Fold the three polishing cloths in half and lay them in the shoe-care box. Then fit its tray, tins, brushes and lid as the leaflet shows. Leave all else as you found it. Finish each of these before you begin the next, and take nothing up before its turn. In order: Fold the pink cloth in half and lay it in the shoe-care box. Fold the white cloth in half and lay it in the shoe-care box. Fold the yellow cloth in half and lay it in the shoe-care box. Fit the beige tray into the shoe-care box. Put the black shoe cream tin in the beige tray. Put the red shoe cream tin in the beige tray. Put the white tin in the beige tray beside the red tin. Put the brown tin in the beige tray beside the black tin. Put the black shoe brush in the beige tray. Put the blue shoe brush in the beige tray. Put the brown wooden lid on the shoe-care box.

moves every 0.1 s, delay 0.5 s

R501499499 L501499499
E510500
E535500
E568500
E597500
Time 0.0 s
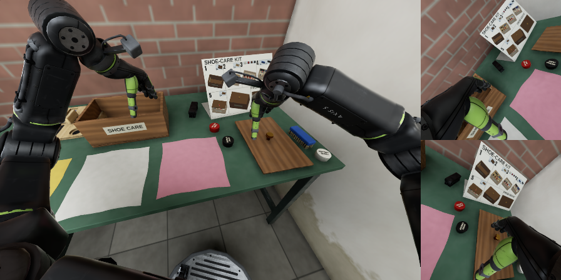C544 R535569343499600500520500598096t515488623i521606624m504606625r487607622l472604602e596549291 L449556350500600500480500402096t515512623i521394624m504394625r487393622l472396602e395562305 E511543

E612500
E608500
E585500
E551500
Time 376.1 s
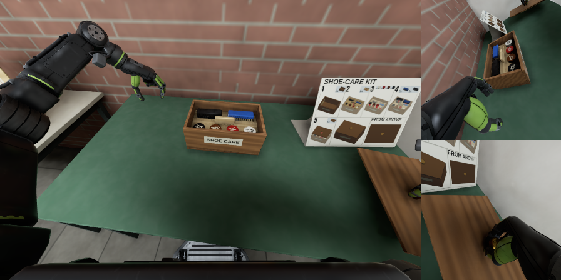C549 R658609291501600500595499531010t516535623i521558624m504563625r487558622l472559609e625570207 L441577377500600500406500467059t515491624i523416625m507416625r490460566l479461560e400547302 E500549

R478482507498495498500m500497499
R473479509497494498500t500504499e505497511
R471478510497493499500i500499500r501500500
R471478510497493499500
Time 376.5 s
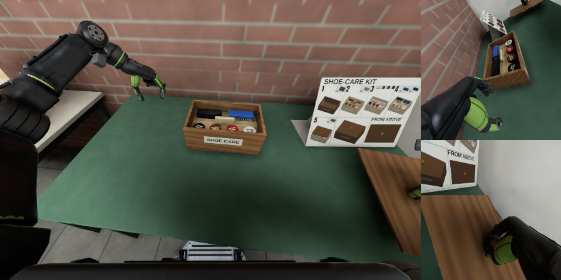C549 R658609291501600500595499531012t515534624i521558625m504563625r487558622l472559609e625570207 L441577377500600500406500467059t515491624i523416625m507416625r490460566l479461560e400547302 E500549

R471478509497493499500
R470478509497493498500r500499499
R470479511498492498500
R470481512498492499500t499503499e507493520
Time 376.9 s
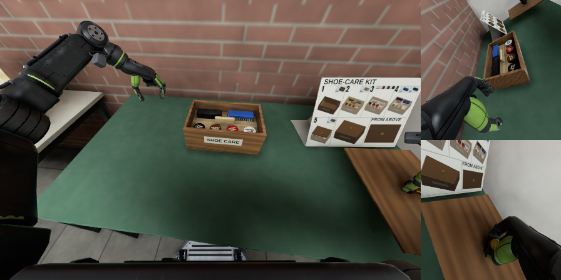C549 R648603294503600497592498539015t515532624i521560625m504564626r487558622l472559609e627569210 L441577377500600500406500467059t515491624i523416625m507416625r490460566l479461560e400547302 E500549

R470484512498491500500t498503499
R470486512499490500500
R469488513499490499500t498504499
R469490514500489499500
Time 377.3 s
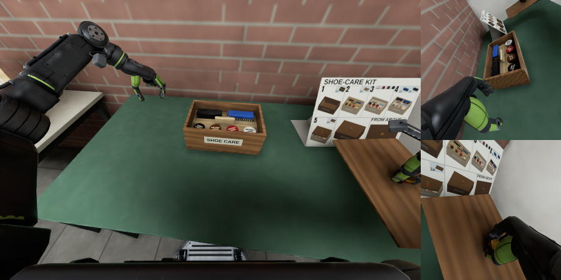C549 R636595299506600494587498549015t516532624i521560625m504564626r488559622l472559609e629565216 L441577377500600500406500467059t515491624i523416625m507416625r490460566l479461560e400547302 E500549

R468491515500489500500
R469491515500489500500
R468492515500488500500
R468492515500488500500
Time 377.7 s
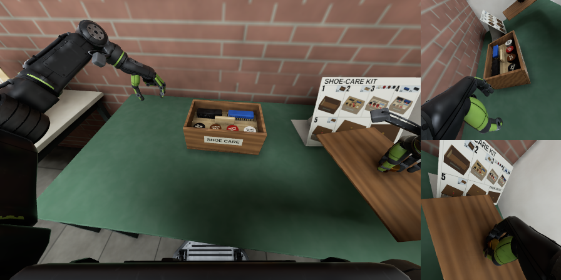C549 R624589305508599493580498560015t515532624i521560625m504564626r487559622l472559609e632560225 L441577376500600500406500467059t515491624i523416625m507416625r490460566l479461560e400546302 E500549

R469491514500489500500
R469491514500489500500
R469492515500488500500e496484524
R468492515500488500500e496482524
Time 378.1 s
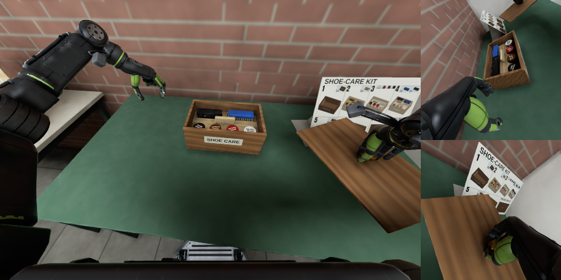C549 R611586311510599494569498573015t515532624i521560625m504564626r487559622l472559609e633555234 L442577376500600500406500467059t515491624i523416625m507416625r490460566l479461560e400546301 E500549

R469491515501489500500
R469493515500489500500
R469494516500489500500
R469494516500489500500
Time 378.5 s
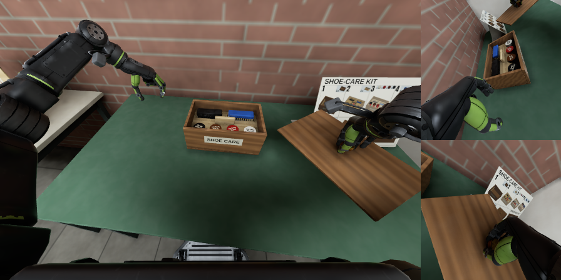C549 R598584318510599495555498584015t515532624i521560625m504564626r487559622l472559609e633549245 L442577376500600500406500467059t515491624i523416625m507416625r490460566l479461560e400546301 E500549

R469494516500489500500t499504499i500501500
R469494517501489500500
R470495517501489500500r500499500
R470495517501489500500t500505498i500498499
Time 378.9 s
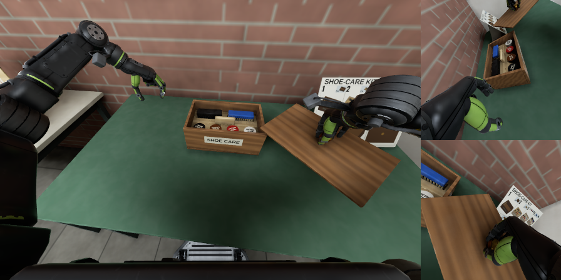C549 R585582325511599497540499592015t515532624i521560625m504564626r487559622l472559609e630543256 L442577376500600500406500467059t515491624i523416625m507416625r490460566l479461560e400547301 E500549

R470496518500489500500t500506498m500496498e484489524
R470497518500489500500e483488523
R470497518501490500500t499509498i500497500m500494498
R470497518501490500500t500512497i500496499m500493497
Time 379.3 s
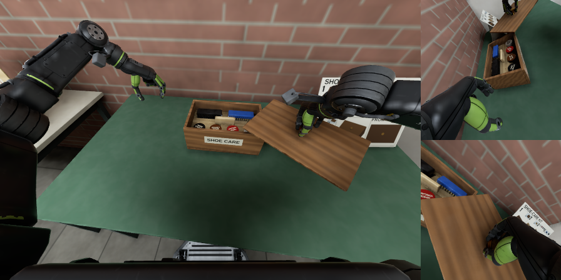C549 R572581333511599499524498597016t515532624i521561625m504564626r487559622l472559609e625538267 L442577376500600500406500467059t515491624i523416625m507416625r490460566l479461560e400547301 E500549

R470497518500489500500i500496499
R470497518500489500500t499510497r500497499l500499500
R470497519501490500500t498506498i500498500m501493497
R471497519501490500500t497504499i499500500m501494497
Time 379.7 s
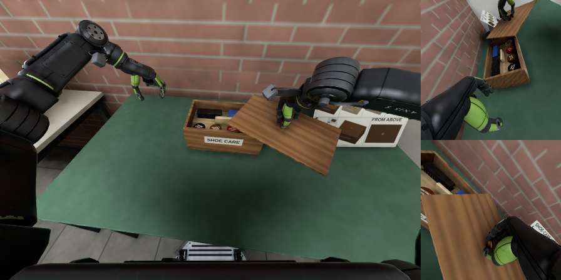C549 R559581342511599500508499600014t516533624i521559624m504564626r487559623l472559609e619533277 L442577376500600500406500467059t515491624i523416625m507416625r490460566l479461560e400547301 E500549

R471497518501489500500t497503499i500501500m501494498
R470497518501489500500t497502499i500501500m500495498
R470497518500490500500i500501501m500496499
R471498518500490500500t499502500r501498499
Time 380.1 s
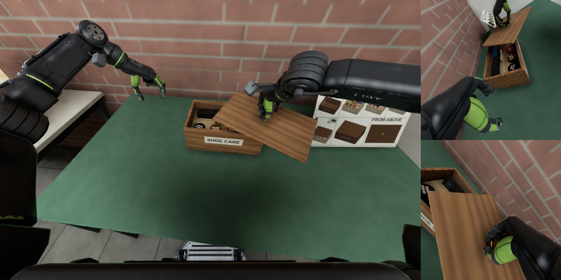C549 R546581350511599502492499600011t516535624i521558624m503564626r487559623l472559609e611531286 L442577376500600500406500467059t515491624i523416625m507416625r490460566l479461560e400547301 E500549

R472499518501490500500t499504499i500499500
R473502518501491500500t499503499i500499499
R475504517501493500500t499503499m500497498e477503514
R479506514501494500500i500501500e479503512
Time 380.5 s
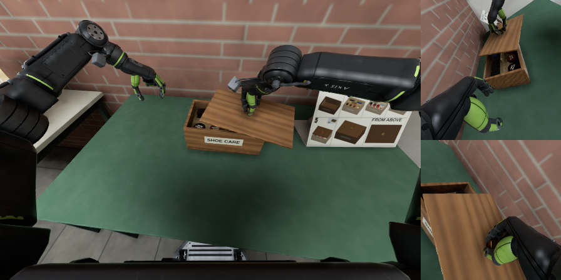C549 R533581359511599504477499597014t515532624i521559625m504564626r487559623l472558609e602531295 L442577376500600500406500467059t515491624i523416625m507416625r490460566l479461560e400547301 E500549

R484504510501495500500t500502500
R490502507t500505499i500499500
R496500503t500507499
Rt499506499
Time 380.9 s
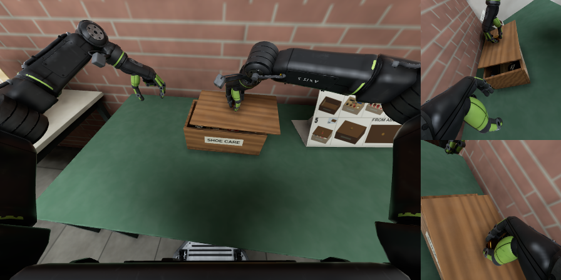C549 R521582367511599505463499593015t515531624i521559625m504564626r487559622l472558609e592532302 L442577376500600500406500467059t515491624i523416625m507416625r490460566l479461560e400546301 E500549

Rt498505499r500499500
Rt498503499i499500500
hold
Rt498503499i500501500m500497499r500498499
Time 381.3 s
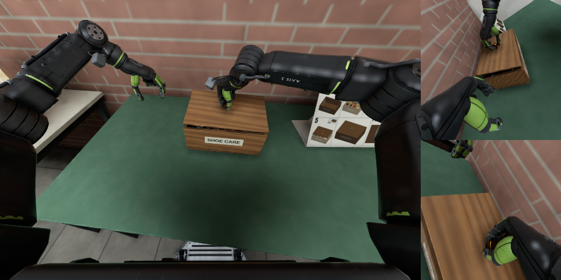C549 R515585372511599506458499591016t516530625i521559625m504564626r487559622l472558609e586534306 L442577376500600500406500467059t515491624i523416625m507416625r490460566l479461560e400547300 E500549

Rt499503499
R502496498t499503499
Rt499503499
hold
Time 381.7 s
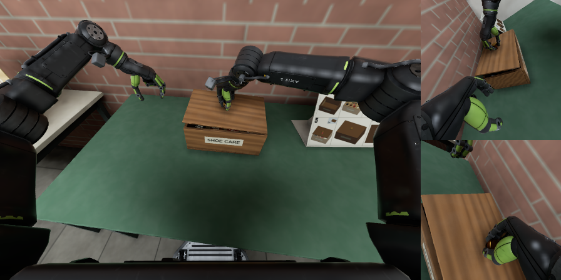C549 R515585372511599506458499591016t516531625i521559625m504565626r487559623l472558609e585534306 L442577376500600500406500467059t515491624i523416625m507416625r490460566l479461560e400547301 E500549

R500497498500499500500t499505499i500499500m501496498
Rt498506498i500498500m501495498
R500498499t498507498
R500499499499500499500r501499500
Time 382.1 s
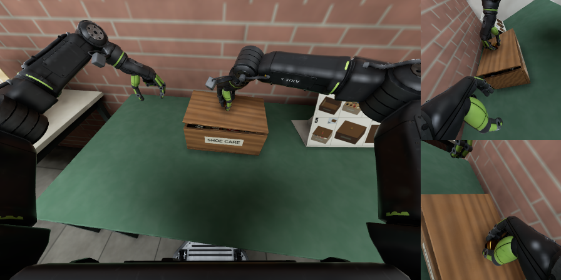C549 R516585372511599506459499591018t516529625i521560625m504565626r487558622l472558609e586534306 L442577376500600500406500467059t515491624i523416625m507416625r490460566l479461560e400547300 E500549

R500500499498500498500
R500501499497499498500t499506499
R499502499497499498500
R499502499497500498500
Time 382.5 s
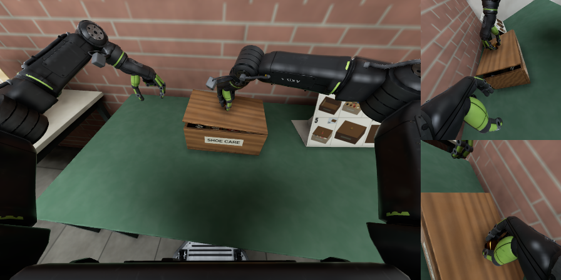C549 R515585372511599506458499591018t516529625i521560625m504565626r487558622l472558609e586534306 L442577376500600500406500467059t515491624i523416625m507416625r490460566l479461560e400547301 E500549

R499501499497500498500t498505499i500501500
R500500499498499498500m500496499
Rt499504499
R501498498
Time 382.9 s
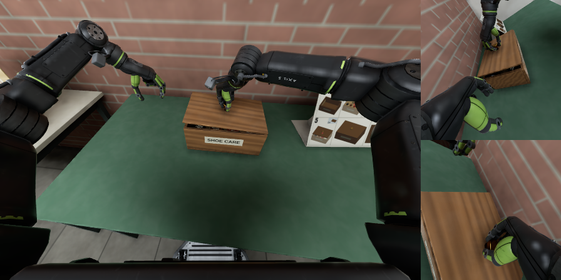C549 R515587372513599502457503590018t516529625i521559625m504565626r488559623l472558609e584534307 L442577376500600500406500467059t515491624i523416625m507416625r490460566l479461560e400547301 E500549

Rr500498499
Rt499504499
hold
R501497499500501500500t499504499
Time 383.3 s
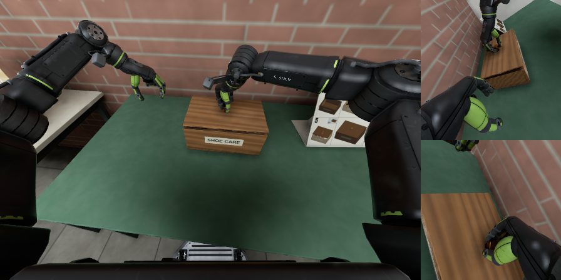C549 R515588372516599499456508590019t516529625i521561625m504566627r488559623l472558609e582535308 L442577376500600500406500467059t515491624i523416625m507416625r490460566l479461560e400547300 E500549

R501498499500501499500
R500498499500501498500
R500498499500501498500
R500498498500501499500
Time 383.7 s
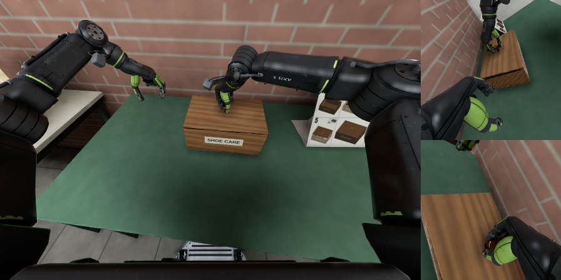C549 R515588372516599499456508590020t516529625i521561625m504566627r487558622l472558609e582535308 L442577376500600500406500467059t515491624i523416625m507416625r490460566l479461560e400547301 E500549

R501500498
R501502499
R501503499
R501502499
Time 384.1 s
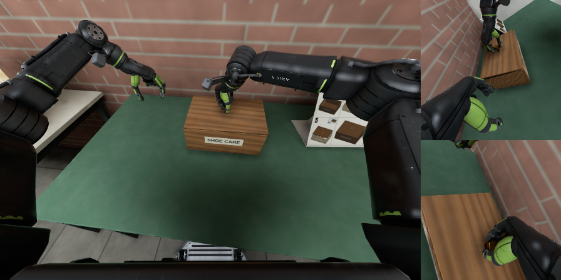C549 R515589372517598498458509590020t516529625i521561626m504566627r487558622l472558609e581534308 L442577376500600500406500467059t515491624i523416625m507416625r490460566l479461560e400547300 E500549

hold
hold
R501501498
R501503498
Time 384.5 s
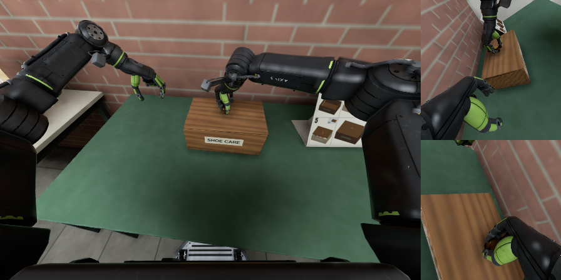C549 R515590372518598497459510590020t516529625i521561626m504566627r487558622l472558609e580535308 L442577376500600500406500467059t515491624i523416625m507416625r490460566l479461560e400547301 E500549

R501504498
R500504498
R500504499
R500503499m500499499
R501503498
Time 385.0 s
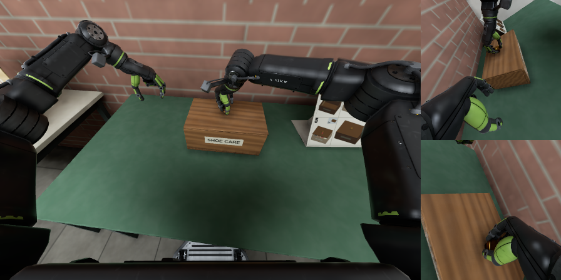C549 R515591372518598498459510590020t516529625i521561625m504566627r487558622l472558609e580535308 L442577376500600500406500467059t515491624i523416625m507416625r490460566l479461560e400547301 E500549

hold
hold
R501506498t500503499
R501508498
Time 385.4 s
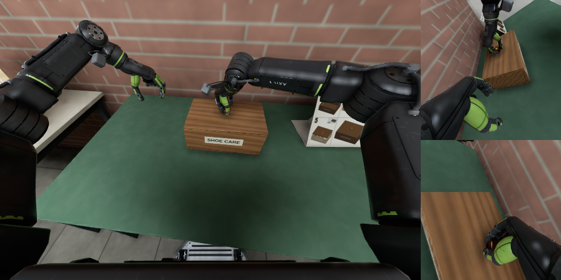C549 R515592372518598498459509591015t515531625i521560625m504562626r487558622l472558609e580536309 L442577376500600500406500467059t515491624i523416625m507416625r490460566l479461560e400547301 E500549

R501510498
R501511498t500506499i501500500m500499500r500499499
Rt500508498i500499500
R502511497t500509498m500499500
hold
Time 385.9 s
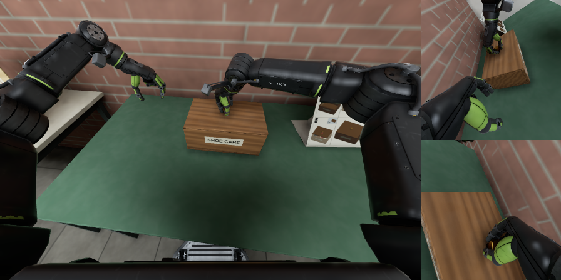C549 R515593373517598499459509591015t515531625i521559625m504562625r487557622l472558609e580536309 L442577376500600500406500467059t515491624i523416625m507416625r490460566l479461560e400547301 E500549

Rt499507498
Rt499505499i501501501
R502507497t499504499
R502503497r500501500
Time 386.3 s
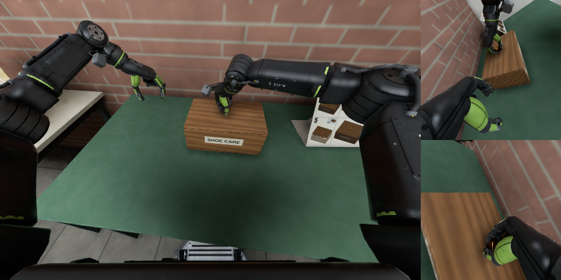C549 R515593373517599500459508591013t516531624i520557624m504561625r487556621l472558609e580537309 L442577376500600500406500467059t515491624i523416625m507416625r490460566l479461560e400547302 E500549

R502499497t498503499i501502501m500501500
R502496497t498502499
R502493498
R501491499t498501500
R501491499t498503499
R500491498t499506499i500499500m500496499
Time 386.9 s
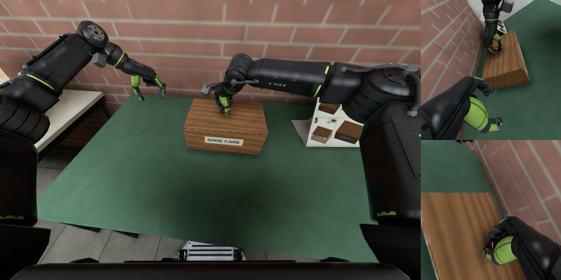C549 R515593373517598499459508591012t517532624i521558624m504561625r487557621l472558609e580537309 L442577376500600500406500467059t515491624i523416625m507416625r490460566l479461560e400547301 E500549

Rr501499500
Rt498505499m500496498
R501497499t498504499
Rt498503499i500501500r500498499
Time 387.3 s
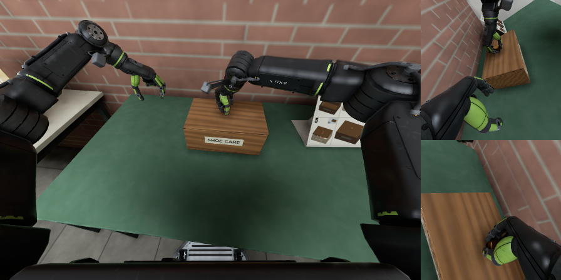C549 R515591372518598497459510591016t517531625i521559625m504564626r487559622l472558609e580536308 L442577376500600500406500467059t515491624i523416625m507416625r490460566l479461560e400547301 E500549

Rt498502499
R500495499
R500492499t498502499
R500490499t498505499i500499500
R501490498t498508498i500498500m500494498
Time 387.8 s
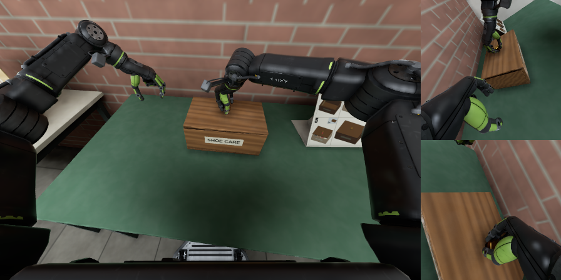C549 R515590372518598498459510590015t517532625i521559625m504565626r488560622l472558609e580535308 L442577376500600500406500467059t515491624i523416625m507416625r490460566l479461560e400546300 E500549

Rt498509498i499497500
Rt498508498
Rt498506499i500500499m500495498
Rt498504499i500501500
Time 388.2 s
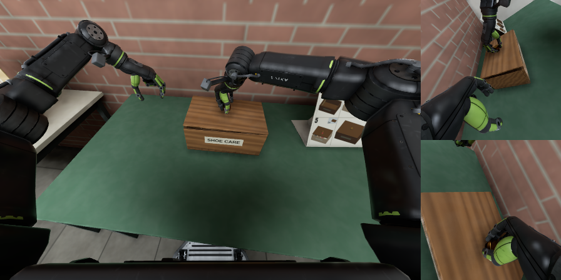C549 R515589372518598497459510590017t517530625i521560625m504565626r487560622l472558609e580535308 L442577376500600500406500467059t515491624i523416625m507416625r490460566l479461560e400547300 E500549

Rt497503499i500502500
R500499499t497502499m500496498
R501502499r500499500
R501504499
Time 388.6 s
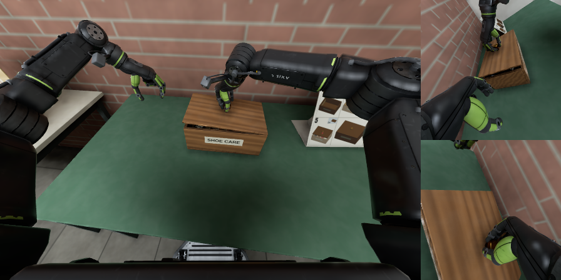C549 R515587372518598498459510590015t517532625i521558625m504565626r487560622l472558609e580534308 L442577376500600500406500467059t515491624i523416625m507416625r490460566l479461560e400547301 E500549

R501505499
R501505498t498505499i500499500m500495498r501498499
R501504498t498506499
R501504499t498507498i500498499m500494497
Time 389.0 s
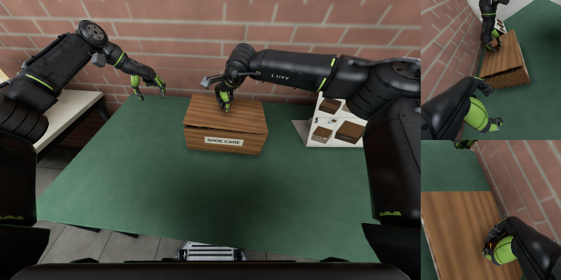C549 R515588372518598498459510590017t517530625i521560625m504565626r487560622l472558609e580534308 L442577376500600500406500467059t515491624i523416625m507416625r490460566l479461560e400547301 E500549

R501506498t498506499i500499500m500495498r500499500
Rt498504499
Rr500498499
R501500499t499501499i500501500
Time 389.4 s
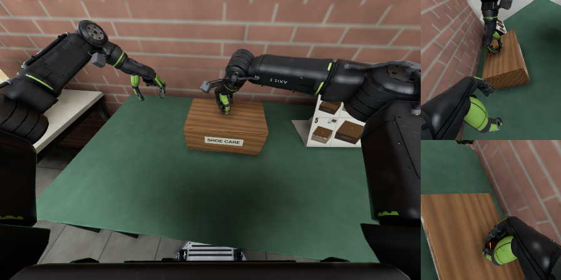C549 R515591372518598498459510590017t517531625i521560625m504565626r487560622l472558609e580535308 L442577376500600500406500467059t515491624i523416625m507416625r490460566l479461560e400547300 E500549

Rt499500500
R501501499i500502501m501499500r500499500
R501504499t499500500
R501507499i500503501
R502511498
R502514498m499500500
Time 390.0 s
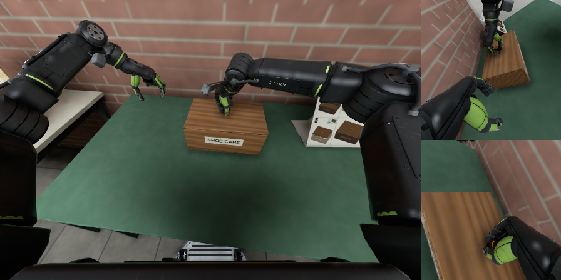C549 R515593372518598498459510591012t516533624i521558624m504562625r487559621l472558609e580536309 L442577376500600500406500467059t515491624i523416625m507416625r490460566l479461560e400547301 E500549

R503516498498500499500
R503518497
R503518496t499503499
Rt499504499i501505502
Rt500505499
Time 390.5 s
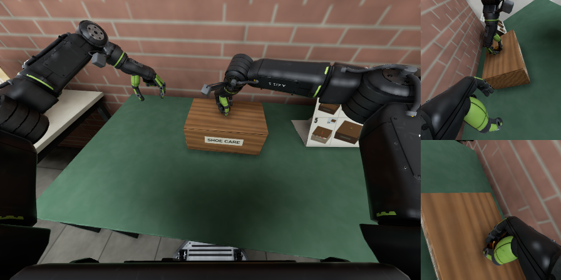C549 R515593373517598499459508591012t516532624i520556624m505561625r487558622l472558609e580537309 L442577376500600500406500467059t515491624i523416625m507416625r490460566l479461560e400547301 E500549

Rt500506499i501504502r500499500
Rt500508498i501503502m500499500
R503514496
R503509496r500499500
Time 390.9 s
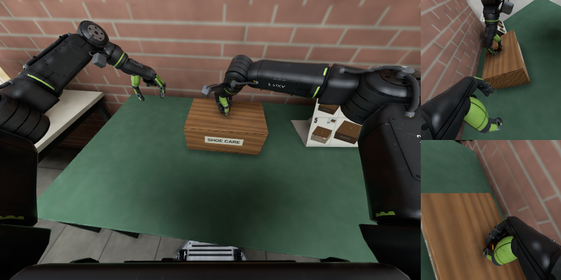C549 R515593374517599500459507591012t516531624i520554623m504561625r487558622l472558609e580538310 L442577377500600500406500467059t515491624i523416625m507416625r490460566l479461560e401547302 E500549

R503505496t499506499
R503500496t499505499i500504502
R502496496m500501500
R502493497t498502499i500503501
R501492498t498500500
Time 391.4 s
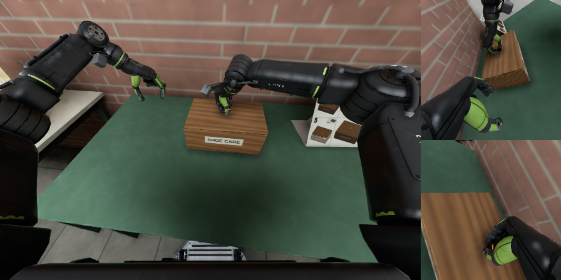C549 R515593374517599499459508591010t516532624i520554623m504560625r487557622l472558609e580537310 L442577377500600500406500467059t515491624i523416625m507416625r490460566l479461560e401547302 E500549

R501491499i500502501
Rt498500500r501497499
hold
hold
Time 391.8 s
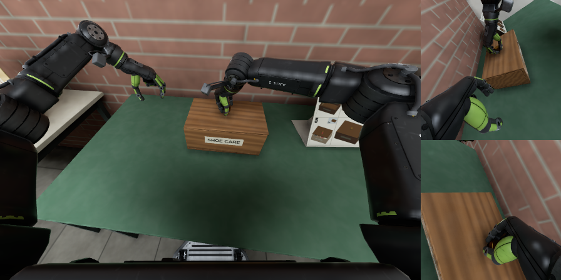C549 R515592372518598497459510591011t517534624i521558624m504562625r487558622l472558609e580537309 L442577376500600500406500467059t515491624i523416625m507416625r490460566l479461560e400547301 E500549

R500496499t498501500
R499497499
R499499498
R500503498t498502499m500499499r500498499
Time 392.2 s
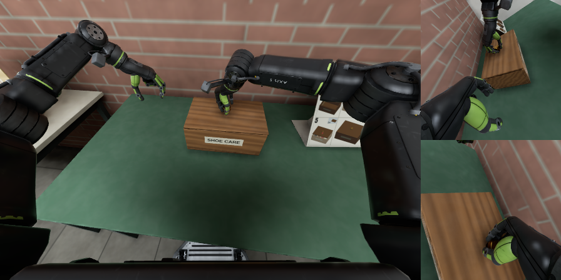C549 R515591372518598497459510590015t517532625i521560625m503563626r487559623l472558609e580536308 L442577376500600500406500467059t515491624i523416625m507416625r490460566l479461560e400546300 E500549

Rt499501500m500499500r500499500
Rt500499500i500501500m500501500r500502500l500501500
Rt500497500i500504500m500503500r500504500l500504500
Rt500495500i500506500m500505500r500505500l500506500
R500500499t499493500i500509500m500507500r500514500l499513500
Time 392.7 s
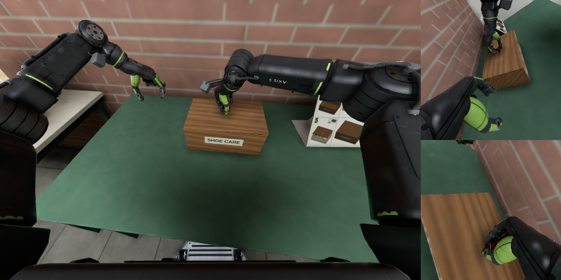C549 R515591372518598497459510590018t517530625i521560626m503564626r487559623l472558609e580536309 L442577376500600500406500467059t515491624i523416625m507416625r490460566l479461560e400546300 E500549

Rt499496500m500504500r500510499l500510500
Rt499498499r501506499l500508500
Rt499500499l501503500
Rr500499500
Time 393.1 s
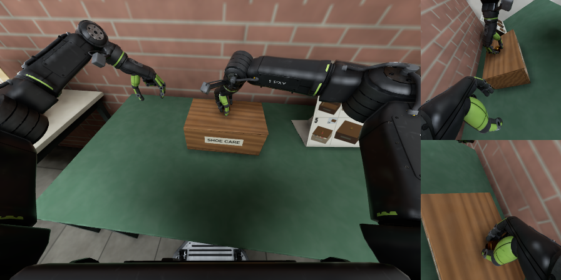C549 R515592372518598497459510590021t517528625i521562625m503566626r487561622l472560609e580536309 L442577376500600500406500467059t515491624i523416625m507416625r490460566l479461560e400547301 E500549

Rt499496500i500505500m501504500r500504500l500505500
R501498499t499491500i500509500m501509499r500508500l500509500
R501496499t500495500i500505500m500505499r500505500l500505500
R501493499t500487500i500513500m500513500r500513500l500513500
R501490499t500495500i500504500m500504500r500504500l500504500
